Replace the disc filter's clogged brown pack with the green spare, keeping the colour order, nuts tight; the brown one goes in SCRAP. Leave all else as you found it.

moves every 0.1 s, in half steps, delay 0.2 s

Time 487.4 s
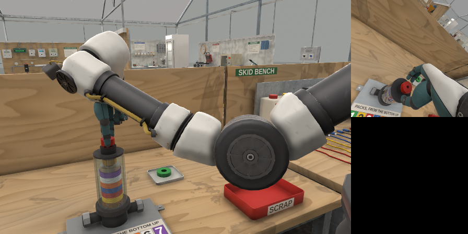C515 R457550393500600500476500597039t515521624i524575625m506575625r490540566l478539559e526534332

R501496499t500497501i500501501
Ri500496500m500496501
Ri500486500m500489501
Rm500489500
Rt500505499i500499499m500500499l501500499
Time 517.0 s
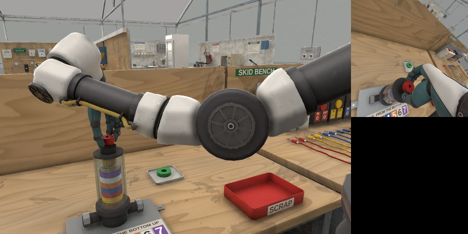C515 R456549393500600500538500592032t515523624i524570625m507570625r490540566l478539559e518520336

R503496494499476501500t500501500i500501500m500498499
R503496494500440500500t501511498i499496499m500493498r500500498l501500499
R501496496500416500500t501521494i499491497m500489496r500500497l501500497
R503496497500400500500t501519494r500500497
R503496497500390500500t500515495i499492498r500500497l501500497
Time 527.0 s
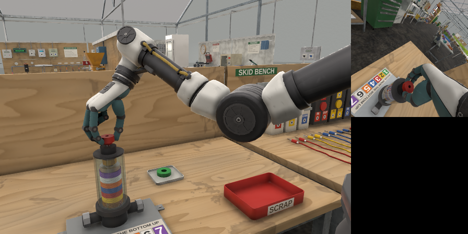C515 R457549393500600500418500442025t515527624i524567625m506567625r490543556l478541551e533527363

Rt499506498i500498499m500496498
hold
hold
Rt499511497i499495499m500493498
Rt500516496i499493498m500491497
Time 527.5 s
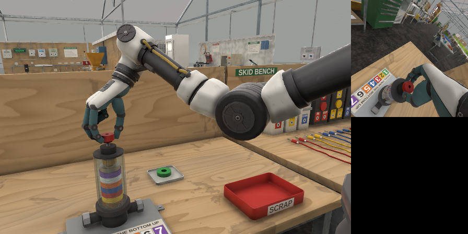C515 R457548393500600500418500443026t515526624i524567625m507568625r490543556l478541551e533526363

R503486497t500516496
R504478499m499490497
R513474504
R528482511500502500500t501515496m499491497
R554498526
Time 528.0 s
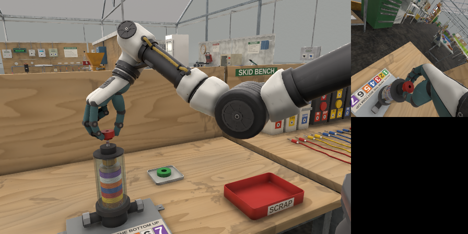C515 R458545394500600500418500443025t515527624i524566624m506568625r490543556l478541551e533526364

R575514536500502500500t501514497i499494499
R586526541500504500500m500491497
R587534543t501513497i499495499m500492497
R587542543500506500500t501512497
R585544543500506500500t501511497i499496499m500493498
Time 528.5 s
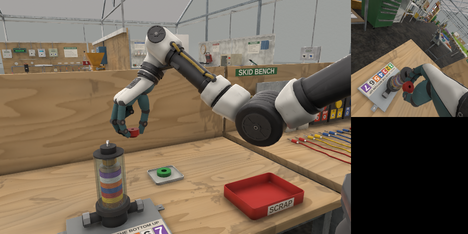C515 R476549404500600500417500445025t515527624i524566625m506568625r490543556l478541551e550534374

R585548540499506499500t500510497m500494498
R583548541499508499500
R583552541500508500500t500510498i499497499
R582554540500508500500t501511498i499496499
R580558539500506500500t501512497i499495499m500493498
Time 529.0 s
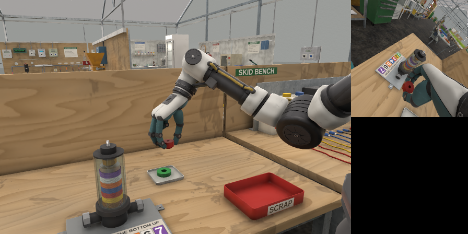C515 R498563415500600500413500450026t515526624i524567625m506568625r490543556l478541551e577537383

R576558537500506500500
R576562537500506500500
R573564537500506500500t500511498i499495499
R569570536
R565574531501504501500
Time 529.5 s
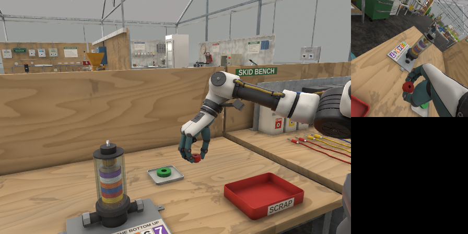C515 R518580426500600500410500455025t515527624i523567625m506568625r490543556l478541551e598533388

R554576526t500510498i499496499m500494498
R541574519501502499500t500508498i500497499m500495498
R523564509t500507498i500498499
R507550501t500506498m500496498
R500532497500500500500t500508498m500496499
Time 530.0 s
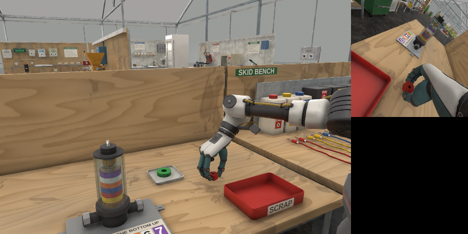C515 R531600433500600500410500457026t515526624i524567625m506567625r490543556l478541551e601535386

R500516497t500506499m500497499
R500506497t500502500i500499500m500499500
Rt500499500i500501500m500501500
Rt500497500i500503500m500503500
R501498499t500495500i500505500m500505500
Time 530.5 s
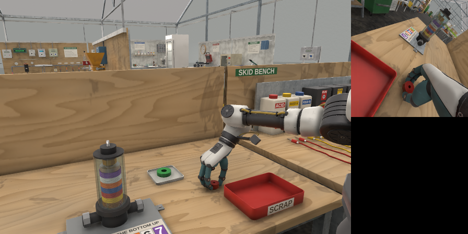C515 R531605433500600500410500457027t515525624i524567625m506568625r490543556l478541551e598537384

Rt500489500i500510501m500510500r500498504l500500503
Rt500492500m500508500r500499504l500499503
Rr500498507l501498506
Rl500499503
Rr500500503l500500503
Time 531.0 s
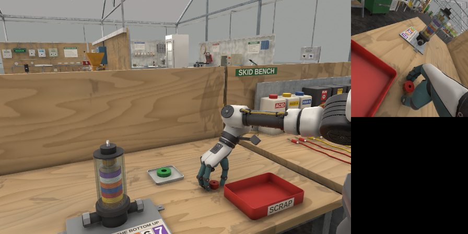C515 R531605433500600500410500457047t515516624i524577626m506578625r490541560l478541554e597538384

Rr500500502l500500502
Ri500501500r500500502
Rr500500502
Rl501500501
Rr500500501
R500494497t500497500i500503500m500503500
R500482497
R499466496
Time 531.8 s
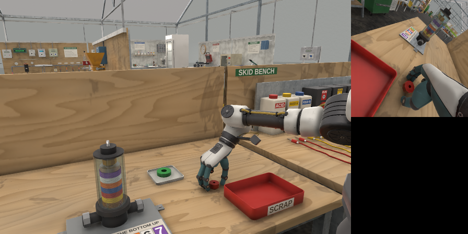C515 R531605433500600500409500457050t515514624i524579626m506580625r490540566l479540559e598537384

R492442491500502500500
R480420486500506500500
R461408477500512500500
R444408469500518500500
R434412461500524500500
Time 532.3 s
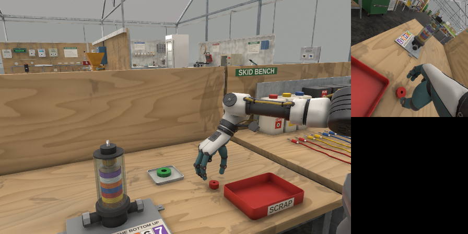C515 R527590431500600500408500462054t515512624i524582626m506582625r490540566l479540559e604533387

R428416459500530500500
R424422457499534501500
R421424457499538501500
R418428454500540500500
R417430453500540500500
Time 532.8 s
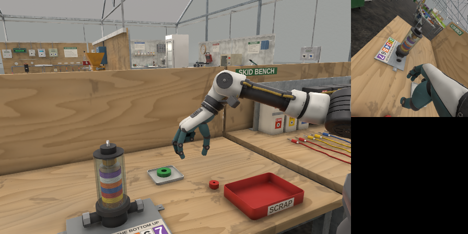C515 R508569421500600500401500488054t515512624i524582626m506582625r490540566l479540559e598537385

R415434451500538500500
R414438453500538500500
R413442451501538499500
R411444450501540499500
R408448447501540499500
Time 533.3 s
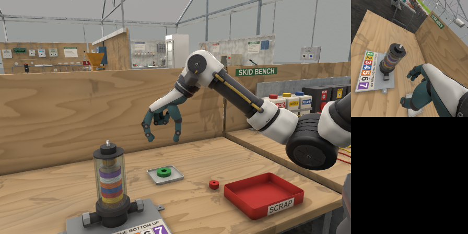C515 R488554410500600499402500520055t515512624i524582626m506582625r490540566l479540559e573546373

R410456449501536499500
R414468450503530500500
R421484454503526500500
R439506464503520500500
R462524476501512501500
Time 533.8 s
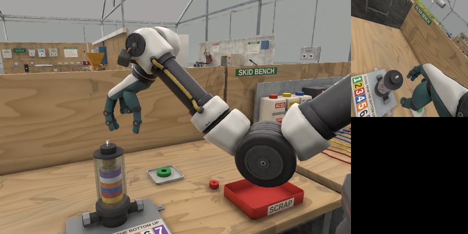C515 R462543396500600500415500552055t515512624i524582626m506582625r490540566l479540559e535540345

R482540487500506500500
R494544494t500505500i500495500m500495500
R500536497
R501524496t500502500i500499500m500499500
R500510497t500509499i500497499m500497499r500500499
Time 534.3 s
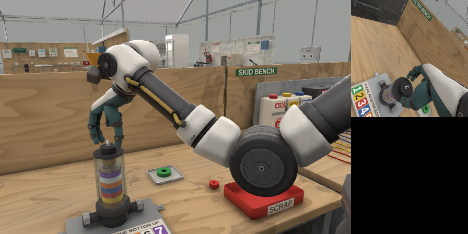C515 R457553393500600500418500557048t515515624i524578626m506578625r490540566l479540559e534541340

Rt500499500i500499500m500499500r500499500
Rt500506499i500495499m500496499r500500499
Rt500503500i500496500m500496500r500500501
Rt500511500i500488500m500489500
Rt500509501i500489501m500489501
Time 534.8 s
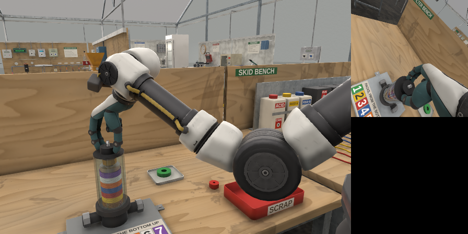C515 R457554393500600500418500557039t515520624i524574625m506575625r490540566l479540559e535542339

Rt500501500i499500500m500501500
Rt501512497i499498498m500498498r500500497l500500499
Rt502522493i498493497m500493496l500500497
Rt503526491i498487496m500488495r500500497
Rt502524492r500500497l501500498
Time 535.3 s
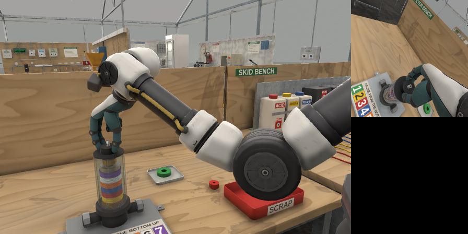C515 R457554393500600500418500557032t515524624i524571625m506571625r490540565l479540558e535542339

Rt502526491i499484496m499485495r500500497l501501498
Rr500500497l501501498
Rr500500497l500500498
R503494497l500500498
R503484497i497486496r500501497l500500498
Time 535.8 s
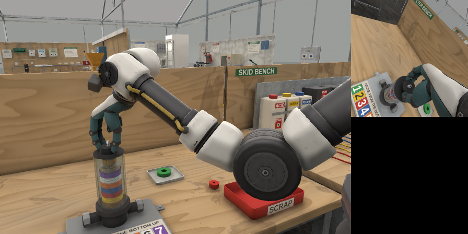C515 R457554393500600500418500557030t516525624i525570625m506570625r490540561l479541554e535542339

R500470497
R500442497
R503420497r500501499l500501499
R503404497
R500404497
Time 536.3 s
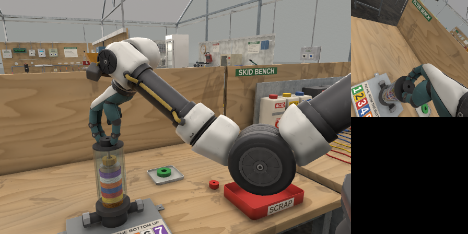C515 R457545393500600500418500557030t516525624i523570625m505570625r490541557l479541552e532538341

R500402497t501527491r499501499
R500400497
R501402496
R503404497
R503412500
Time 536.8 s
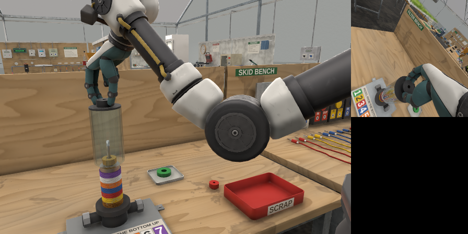C515 R457523393500600500418500557030t515525624i523570625m505570625r490542556l478541551e525528344

R501426504500502500500
R501452518500506500500
R505480534500510500500
R507516552501514501500
R507544567501518501500
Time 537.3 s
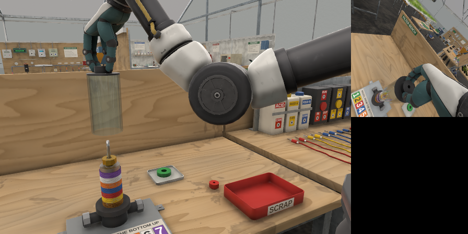C515 R457505397500600500420500560030t515525624i523570625m505570625r490542556l478541551e519514350

R507568572500522500500
R508576571500526500500
R510584567501528501500
R508586562501530501500
R507590558503528500500
